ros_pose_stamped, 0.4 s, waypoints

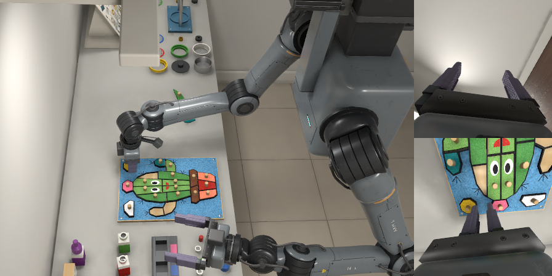R 545 -171 69, 0 0 -100, -8 100 0, 21. L 428 296 399, 97 -26 -3, 26 97 0, 94. Base. Camera 486 907 1470, -11 -65 -75, -99 8 8
right_pose: {position: {x: 0.5451, y: -0.1707, z: 0.0686}, orientation: {x: 0.041, y: -0.999, z: 0.001, w: 0.001}}
right_gripper: {position: 0.0206}
left_pose: {position: {x: 0.4277, y: 0.2960, z: 0.3987}, orientation: {x: 0.092, y: 0.713, z: -0.092, w: 0.689}}
left_gripper: {position: 0.0940}
base: {forward: 0.0000, left: 0.0000, turn_left: 0.000}

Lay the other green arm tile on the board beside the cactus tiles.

right_pose: {position: {x: 0.4912, y: -0.3001, z: 0.0692}, orientation: {x: 0.152, y: -0.988, z: 0.001, w: -0.001}}
left_pose: {position: {x: 0.4277, y: 0.2958, z: 0.3987}, orientation: {x: 0.092, y: 0.713, z: -0.092, w: 0.690}}
